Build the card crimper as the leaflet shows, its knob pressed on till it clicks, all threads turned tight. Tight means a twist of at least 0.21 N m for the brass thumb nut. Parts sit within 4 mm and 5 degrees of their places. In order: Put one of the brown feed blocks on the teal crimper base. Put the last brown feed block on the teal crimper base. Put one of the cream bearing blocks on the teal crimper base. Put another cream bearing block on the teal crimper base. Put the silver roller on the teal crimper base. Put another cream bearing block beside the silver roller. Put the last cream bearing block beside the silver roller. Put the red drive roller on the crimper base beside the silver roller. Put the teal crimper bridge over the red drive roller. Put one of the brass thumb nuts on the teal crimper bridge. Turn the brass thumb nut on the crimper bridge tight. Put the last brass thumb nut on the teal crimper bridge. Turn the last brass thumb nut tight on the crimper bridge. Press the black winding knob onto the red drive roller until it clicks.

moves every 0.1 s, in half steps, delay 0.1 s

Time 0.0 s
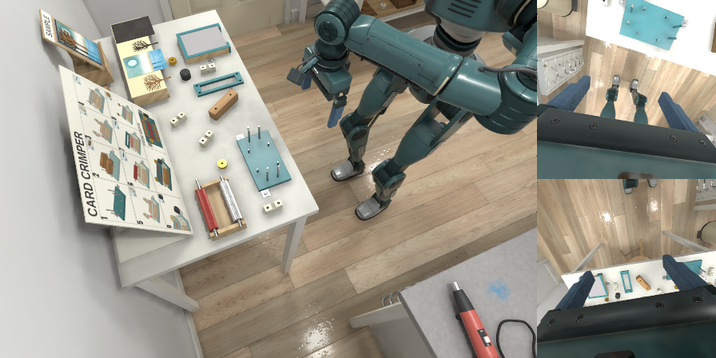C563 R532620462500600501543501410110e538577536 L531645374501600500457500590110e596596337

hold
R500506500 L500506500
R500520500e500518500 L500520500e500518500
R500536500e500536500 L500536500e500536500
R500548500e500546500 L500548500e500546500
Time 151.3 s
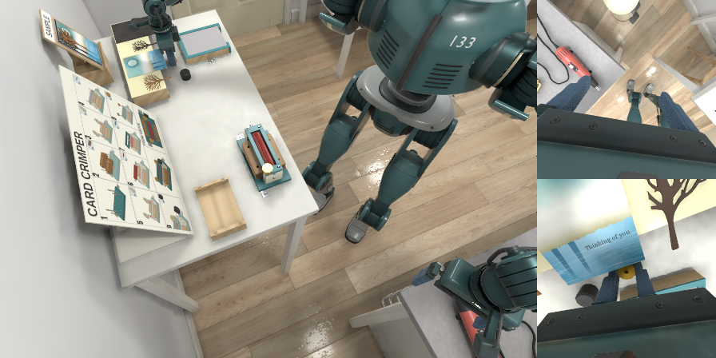C563 R421703471500600501473499596026e489622490 L585658270500600500420500561110e655611295

R522422474500448500500
R535426455499434499500
R546438441499424499500
R555452433501418499500
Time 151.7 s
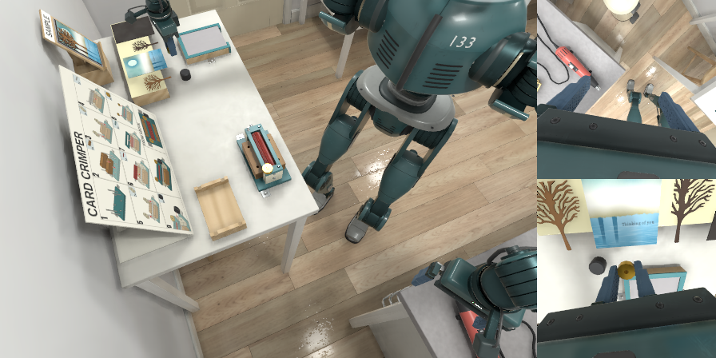C563 R425688466499600500442500581026e494623496 L585658270500600500420500561110e655611295

R556466432501420499500
R554476432500420497500e503502503
R552482433499420499500e499504499
R554488435499418499500e497502497
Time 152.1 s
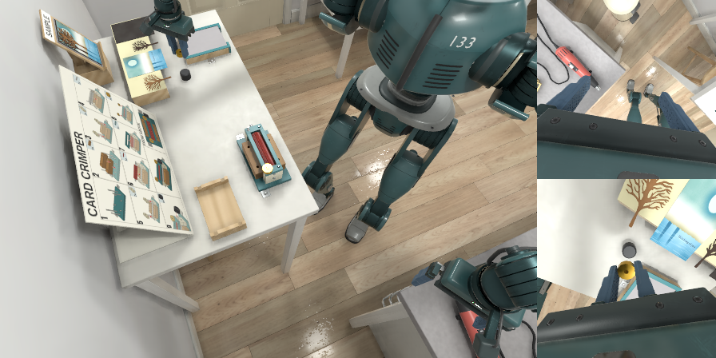C563 R437679452499600501406499535026e497623498 L585658270500600500420500561110e655611295

R552490436499418499500e494500494
R551494437499420499500
R551496437500420500500
R551498437501420499500
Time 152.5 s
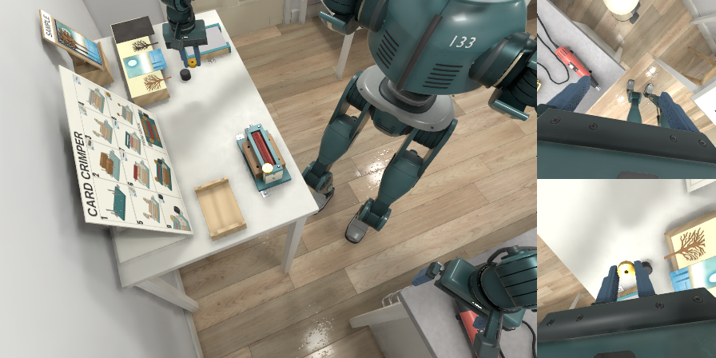C563 R448677438499600500403499475026e496623497 L585658270500600500420500561110e655611295

R551498437500420497500
R551500437499420499500
R552500436500420500500
R552500436500420500500
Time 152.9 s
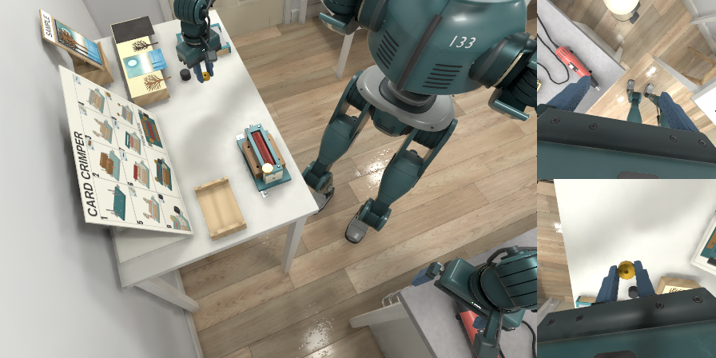C563 R459677425500600500434500425026e492621493 L585658270500600500420500561110e655611295

R552498433499420499500
R556498432499420499500
R558500430500420500500
R561500425500420500500
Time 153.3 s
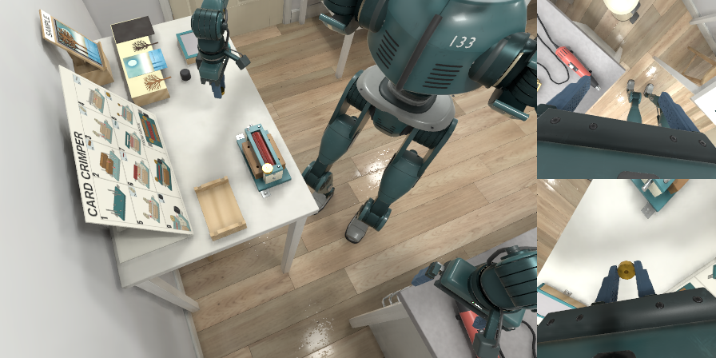C563 R471677411500600500487500401026e485619485 L585658270500600500420500561110e655611295

R564500422500422500500e459478426 Le501500501
R561500425500432500500
R552502436500444500500
R539512454499460499500
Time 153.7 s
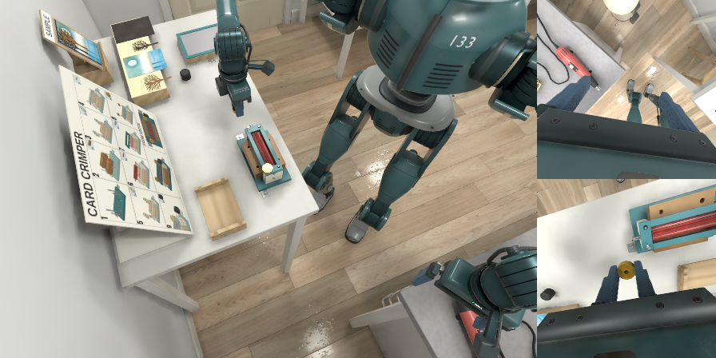C563 R484677395499600500542501409026e477615470 L585658270500600500420500561110e655611295

R523518472499474499500
R510518487499486499500
R503512497500496500500
hold
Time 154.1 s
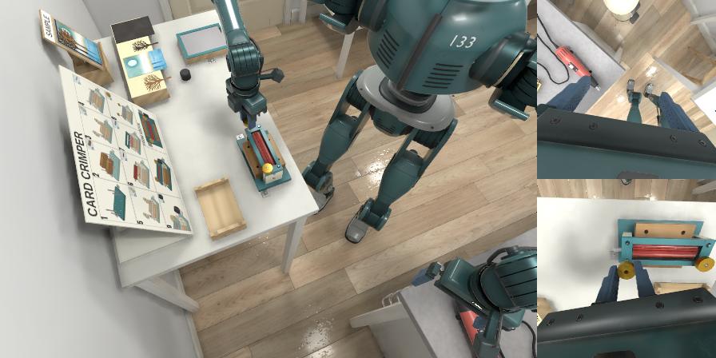C563 R490680389500600500561500421026e474614462 L585658270500600500420500561110e655611295

hold
hold
R499502499
R499506499
R500508500
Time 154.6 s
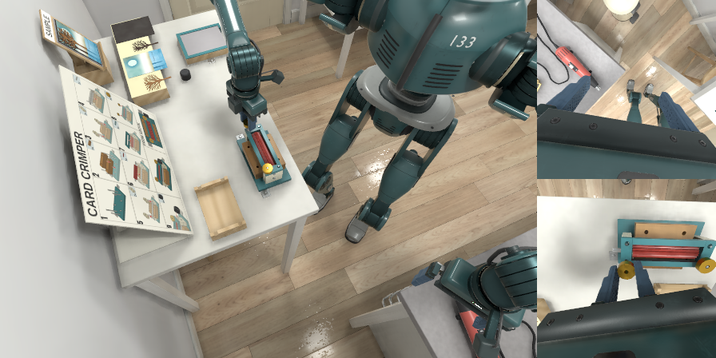C563 R490681388500600500561500421026e474615461 L585658270500600500420500561110e655611295

R500508500
R500508500
R500508500
R500508500
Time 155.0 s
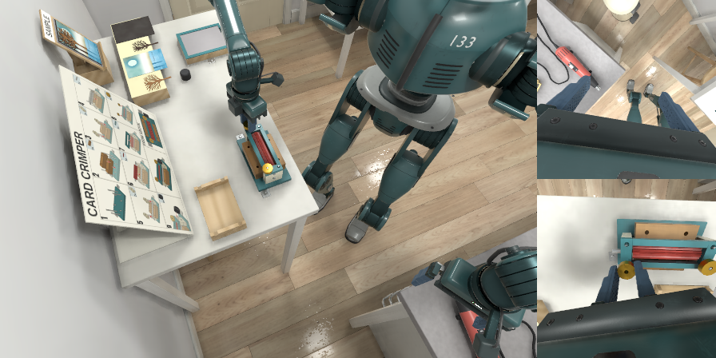C563 R489683388500600500561500421026e473615461 L585658270500600500420500561110e655611295

R500508500
R500508500
R500510500
R500510500
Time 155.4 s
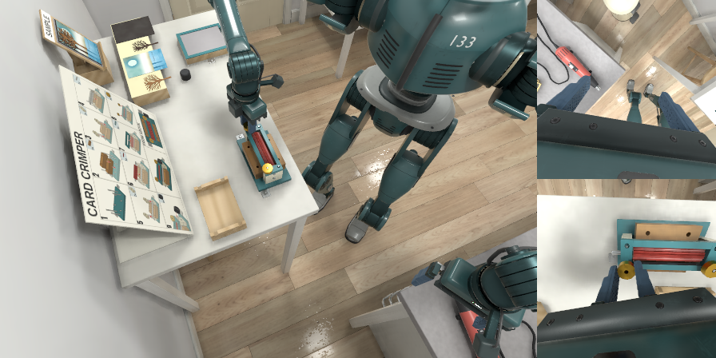C563 R489685388500600500561500421026e473615461 L585658270500600500420500561110e655611295

R500510500
R500506500
R500504500
R500504500500500500500
hold
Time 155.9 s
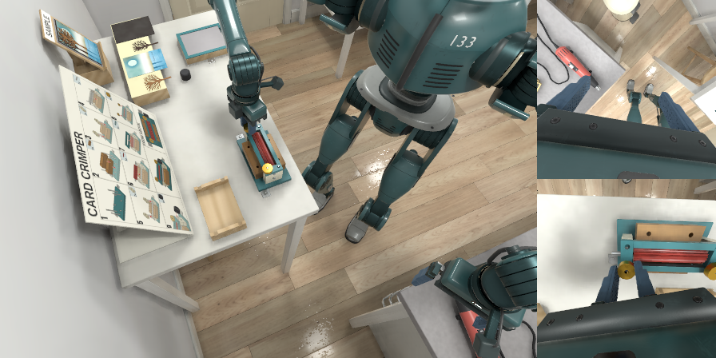C563 R489686388500600500561500421025e473616461 L585658270500600500420500561110e655611295

hold
R500500500
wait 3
R500502500500548500500
R501504499499598501500
R501504499499620501500
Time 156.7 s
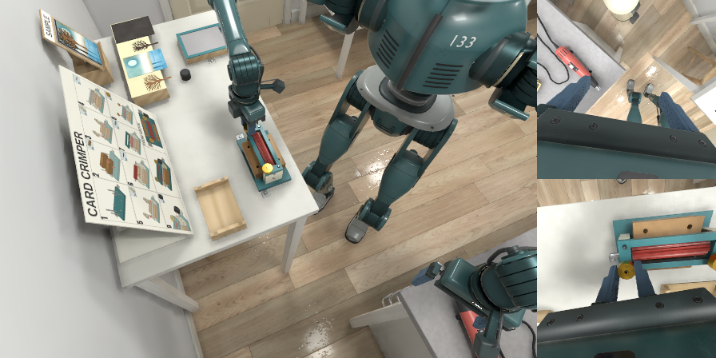C563 R489686388500600500541500409025e473616461 L585658270500600500420500561110e655611295

R501504499500622500500e500498497
R501504499499620499500
R500504497497622500500
R500504497497620500500
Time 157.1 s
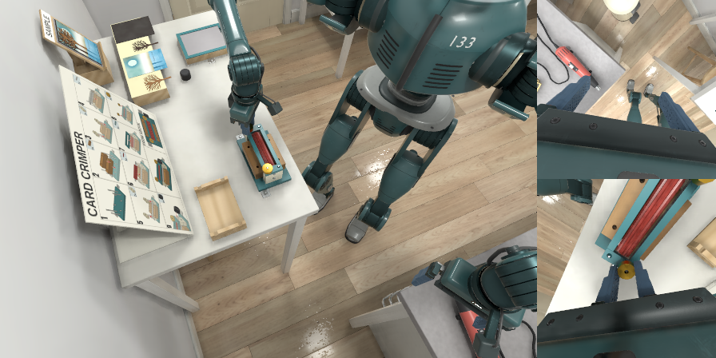C563 R489686388500600501456500410025e473616460 L585658270500600500420500561110e655611295

R500504497497616500500
R500504497499588501500
R500504497499560501500e500496500
R500504497497544500500
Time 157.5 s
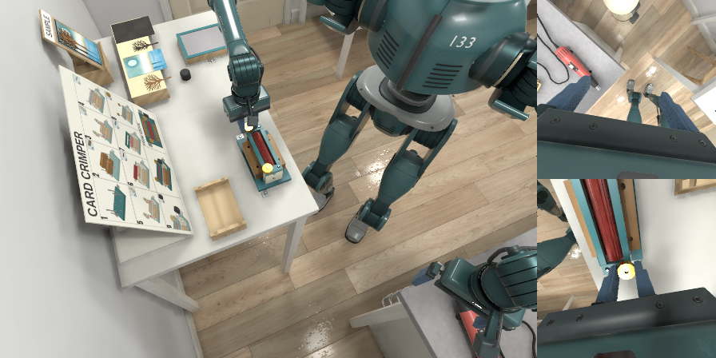C563 R489686388500600501408500461025e473617460 L585658270500600500420500561110e655611295

R500504497499540501500
R500504497499540501500
R500502497499546501500
R499502499499572501500
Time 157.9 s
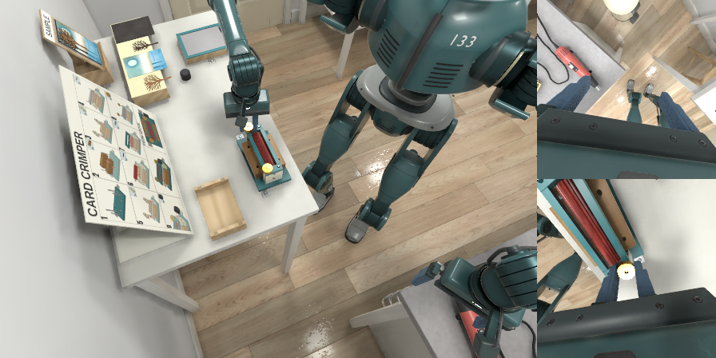C563 R489686388500600501400500491025e473617460 L585658270500600500420500561110e655611295

R497502497497602500500
R497502497499618501500e499500501
R497502497499620501500
R497502497499622501500
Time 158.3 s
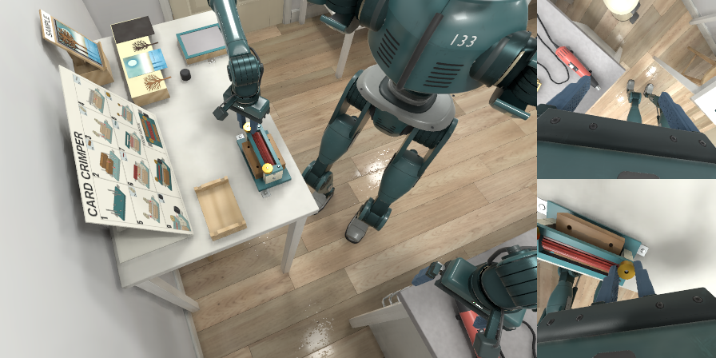C563 R489686388500600501420500560025e473618461 L585658270500600500420500561110e655611295

R499502499499622501500e499500501
R497502500497622503500
R497502500499620501500
R497502500499620501500
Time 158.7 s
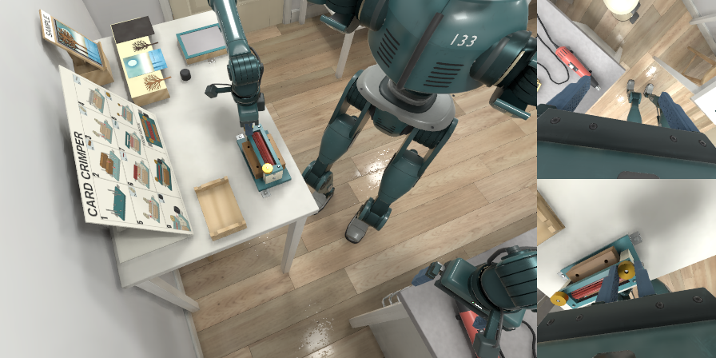C563 R489686388500600500496500600025e473618461 L585658270500600500420500561110e655611295

R497502500499620501500e499498499
R497502500499622501500
R499502501499614501500
R499502501499572501500
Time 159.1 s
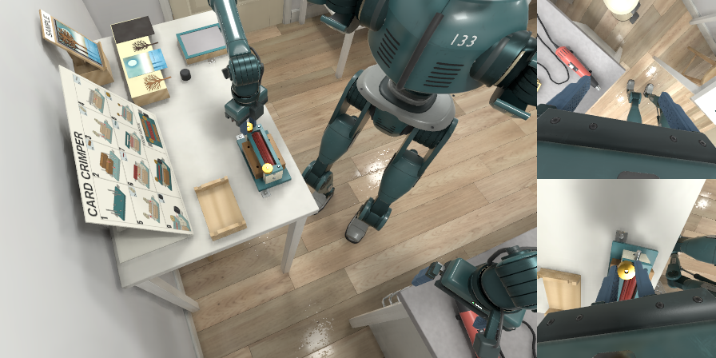C563 R489686388500600500574500567025e473618461 L585658270500600500420500561110e655611295

hold
hold
hold
R497502500500450500510
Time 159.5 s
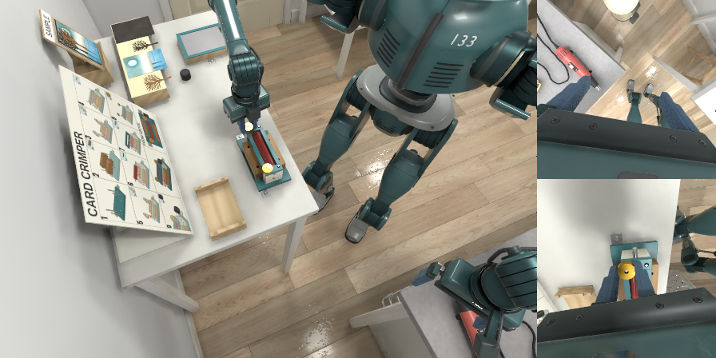C563 R489686388500600500586500550025e473618461 L585658270500600500420500561110e655611295

R497502500500400500500
R499502499500378500500e497494497
R501500499500378503500
R501498499499378501500
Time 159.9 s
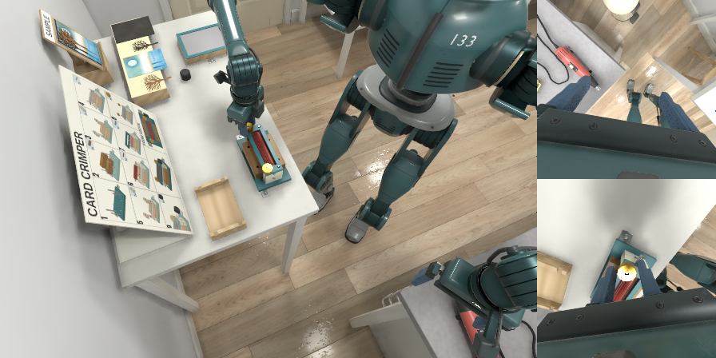C563 R489687388500600500535500594035e473618461 L585658270500600500420500561110e655611295

R501500499500378500500
R500500500501378501500
R500500500501378501500e499494496 Le501500501
R500500500501378499500
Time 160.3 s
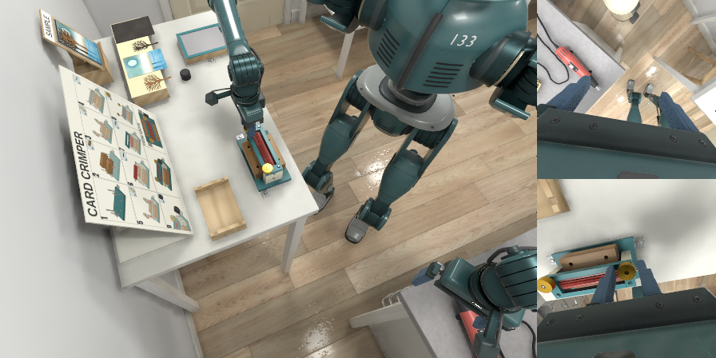C563 R489687388499600500449500586035e473618461 L585658270500600500420500561110e655611295

R501500499501378499500
R500500500500378500500
R500500500500378500500e501494501
R500500500500378500500
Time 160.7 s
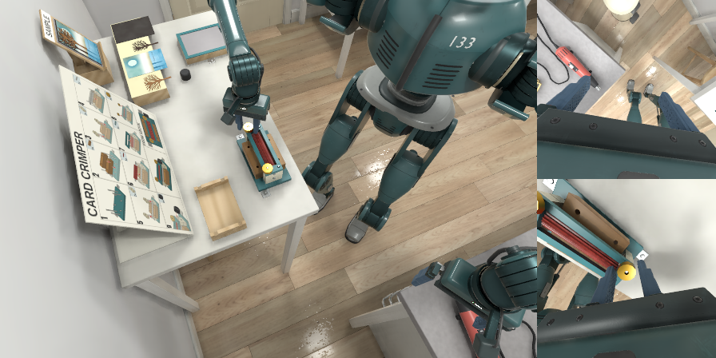C563 R489687388500600500401500515035e473618461 L585658270500600500420500561110e655611295

R500500500501378501500
R500500500501378501500
R500500500500378500500
R500500500501378499500e501494499
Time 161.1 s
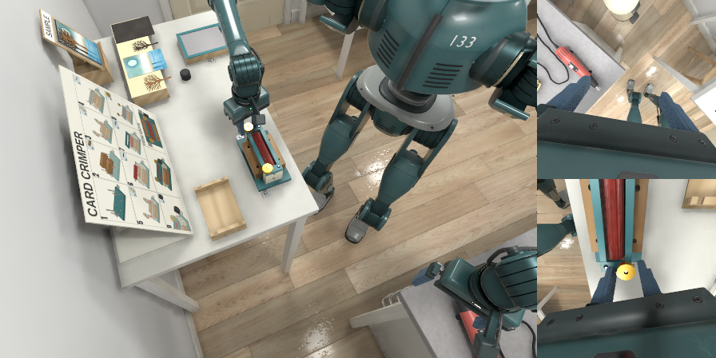C563 R489686388499600500427499432035e473617461 L585658270500600500420500561110e655610295

R500500500501378499500 Le500504500
R500500500501378501500e500494497
R500500500501378501500
R500498500500378500500
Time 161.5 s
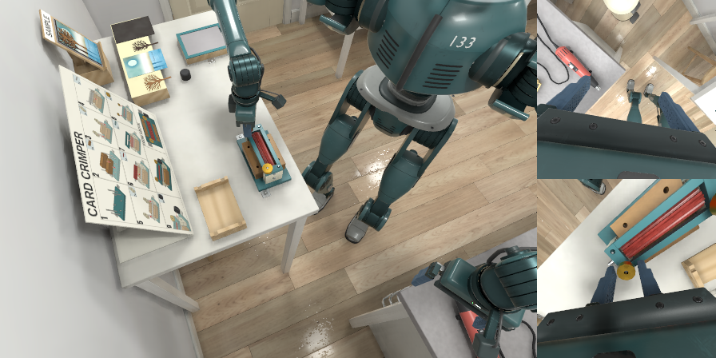C563 R489686388499600500507500400035e473617460 L585658270500600500420500561110e655611295

R500502500501378499500
R500500500501378499500
R500500500501378501500e500494500
R500500500501378501500
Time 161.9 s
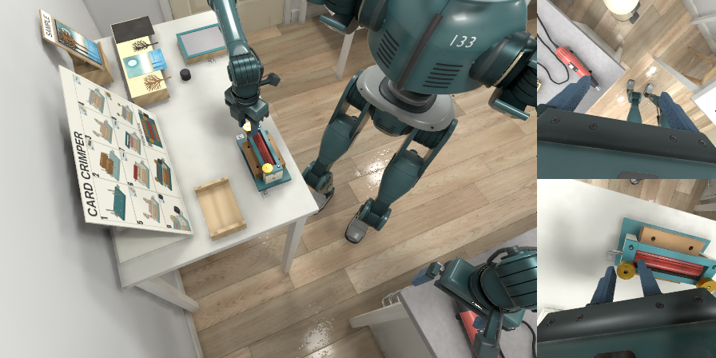C563 R489686388500600500582500443035e473617460 L585658270500600500420500561110e655611295

R500500500500386500500
R500500500500428500500
R500500500500472500500
R500500500
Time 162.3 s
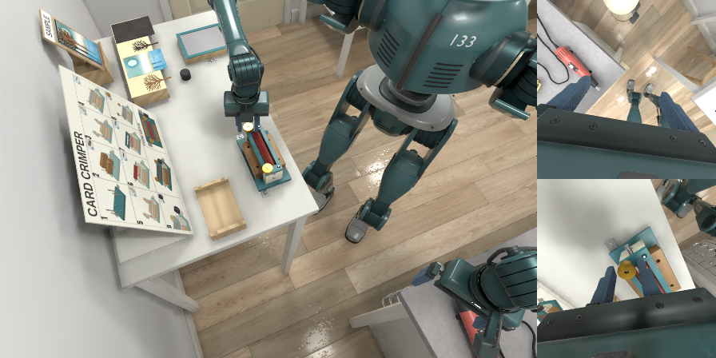C563 R489686388499600500600501505035e473616461 L585658270500600500420500561110e655610295

hold
R500500500500510500485
R500500500500550500500
R500500500500594500500e500498500
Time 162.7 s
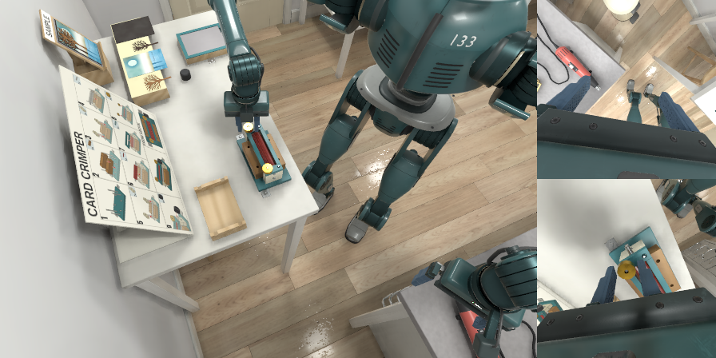C563 R489686388500600500600500500030e473616460 L585658270500600500420500561110e655610295

R500500500500618500500
R500500500500622500500
R500500500499622501500e501498501
R500500500499624501490
